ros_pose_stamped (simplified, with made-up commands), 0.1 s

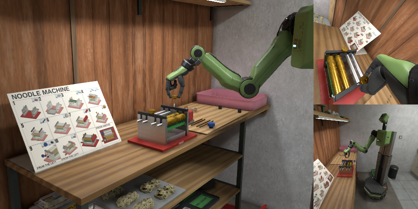R 611 -152 197, -1 0 -100, 100 1 -1, 13, tips 15 26 124, 15 65 125, 6 44 63, -11 43 56. Base. Camera 633 1263 469, 4 -97 -22, -100 -4 0
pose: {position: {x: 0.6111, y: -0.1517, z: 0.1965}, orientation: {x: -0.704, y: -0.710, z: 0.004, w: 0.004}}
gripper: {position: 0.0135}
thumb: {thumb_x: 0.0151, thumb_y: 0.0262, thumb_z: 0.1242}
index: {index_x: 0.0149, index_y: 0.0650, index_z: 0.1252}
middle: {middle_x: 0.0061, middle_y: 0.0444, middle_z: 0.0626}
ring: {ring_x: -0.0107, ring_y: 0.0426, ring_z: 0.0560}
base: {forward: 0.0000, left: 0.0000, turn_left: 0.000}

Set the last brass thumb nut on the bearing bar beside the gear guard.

pose: {position: {x: 0.6111, y: -0.1519, z: 0.1914}, orientation: {x: -0.701, y: -0.713, z: 0.007, w: 0.001}}
gripper: {position: 0.0002}
thumb: {thumb_x: 0.0163, thumb_y: 0.0409, thumb_z: 0.1202}
index: {index_x: 0.0168, index_y: 0.0511, index_z: 0.1212}
middle: {middle_x: 0.0061, middle_y: 0.0445, middle_z: 0.0626}
ring: {ring_x: -0.0107, ring_y: 0.0427, ring_z: 0.0560}
